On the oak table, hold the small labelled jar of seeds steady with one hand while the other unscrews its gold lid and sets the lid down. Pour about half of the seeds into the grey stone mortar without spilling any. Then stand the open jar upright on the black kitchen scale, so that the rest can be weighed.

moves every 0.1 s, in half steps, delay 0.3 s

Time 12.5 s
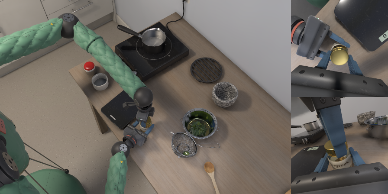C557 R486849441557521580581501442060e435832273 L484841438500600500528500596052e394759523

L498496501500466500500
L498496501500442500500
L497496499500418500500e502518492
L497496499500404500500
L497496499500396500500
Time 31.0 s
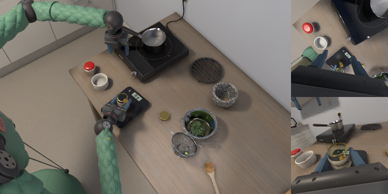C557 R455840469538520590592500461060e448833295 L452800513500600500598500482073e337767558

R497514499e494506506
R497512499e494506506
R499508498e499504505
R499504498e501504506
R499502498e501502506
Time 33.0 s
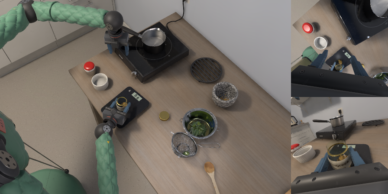C557 R455845469538521590592500461068e444835294 L452800513500600500598500482073e337767558

hold
hold
hold
R497492495
R493482488
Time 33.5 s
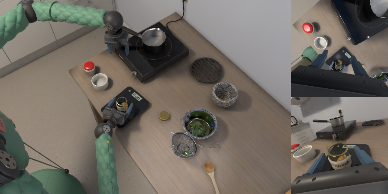C557 R455845469538521590592500461091e444835294 L452800513500600500598500482073e337767558

R490456478
R488432470
R486414467
R488410468
R497406467
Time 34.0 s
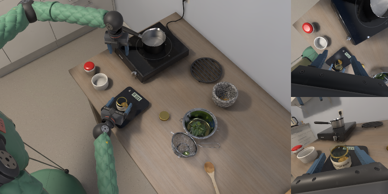C557 R453836465538521590592500461091e447831291 L452800513500600500598500482073e337767558

R510412465
R531424445e532438452
R551446425e521426421
R559470411e511416402
R562488407
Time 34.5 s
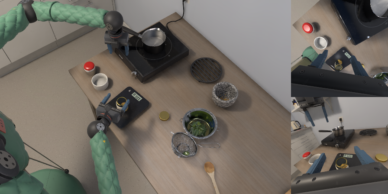C557 R456813453538521590592500461091e457818282 L453800513500600500598500482073e337767558

R560496412
R555498423
R538498446
R520498470
R506498490
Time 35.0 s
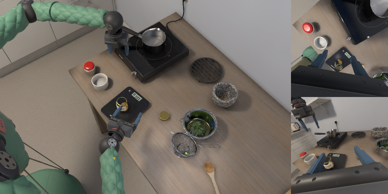C557 R472810430538521590592500461091e456795256 L453799512500600500598500482073e337767558

hold
R497496499
hold
hold
hold
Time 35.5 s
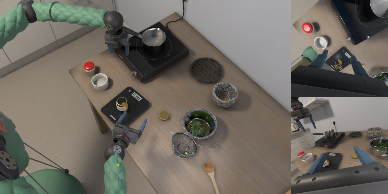C557 R474810427538521590592500461091e455791252 L453800512500600500598500482073e337767558

R497498502
R496498505
hold
hold
hold
R491498505500500500519
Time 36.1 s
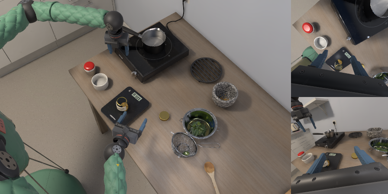C557 R474810428538521590592500461091e455791252 L453800513500600500598500482073e337767558

R483498514
R465500532
R449504548
R438518561
R435534563
R431548565
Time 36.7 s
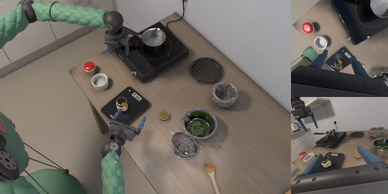C557 R466811436538520590592500461110e456799259 L453800512500600500598500482073e337767558

R435556560
R444560551
R457560538e461568545
R475556521
R491550508499500498500
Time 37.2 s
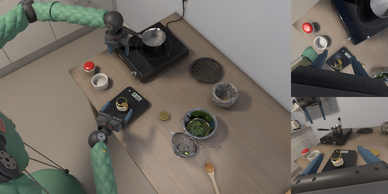C557 R451825451538521590592500461110e450821277 L453800513500600500598500482073e337767558

R498534501
R499516498
hold
R497500499
hold
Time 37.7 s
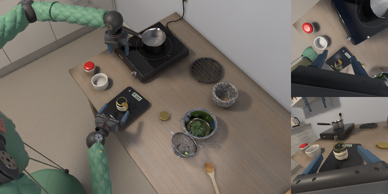C557 R448836454538521590592500461110e443829279 L452800513500600500598500482073e337767558

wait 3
R501496497
hold
R499498498
hold
hold
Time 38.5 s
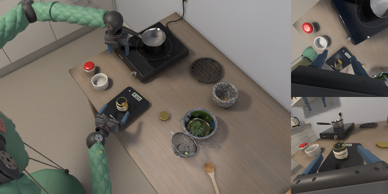C557 R449836453538521590592500461110e443829279 L452800513500600500598500482073e337767558

hold
R499502503500500500478
R502508508
R507518521
R513526534
R514528545
R517526550
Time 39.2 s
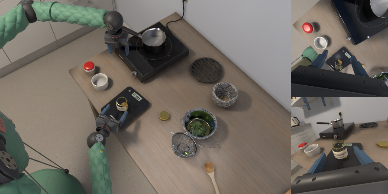C557 R450839457538521590592500461088e443830281 L452799513500600500598500482073e337767558

R518516547501498502500
R516508539
R509502525500500500500
R502498512
hold
